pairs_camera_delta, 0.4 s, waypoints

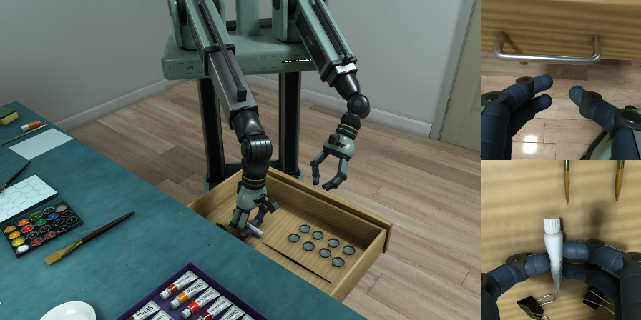R 22 187 1038, -7 87 48, -67 32 -67, 8, tips 0 -18 129, 12 8 131, -12 7 131. L 236 65 1137, -44 90 -3, -74 -34 58, 17, tips 0 17 145, 12 -17 147, -12 -17 146. Camera 734, -5 -83 -55

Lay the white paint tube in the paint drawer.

R: position x=+0 y=-9 z=-6 grip=+28 thumb thumb_x=+0 thumb_y=-14 thumb_z=+0 index index_x=+0 index_y=+18 index_z=-1 middle middle_x=+0 middle_y=+19 middle_z=+0 | L: position x=+0 y=+0 z=+0 grip=-12 thumb thumb_x=+0 thumb_y=-6 thumb_z=+0 index index_x=+0 index_y=+8 index_z=+0 middle middle_x=+0 middle_y=+5 middle_z=+0
